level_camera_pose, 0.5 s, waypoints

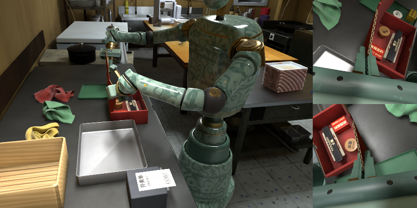R -239 458 1258, -5 76 -64, -100 0 8, 2. L -162 459 947, -41 61 67, 85 -1 53, 2. Base. Camera 637, 2 46 89, 100 -4 0
R440614565495576436400500508002 L459615487459561567585499553002 B500500500

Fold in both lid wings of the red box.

R446614563465575444415499552000 L464615491432560542553500585000
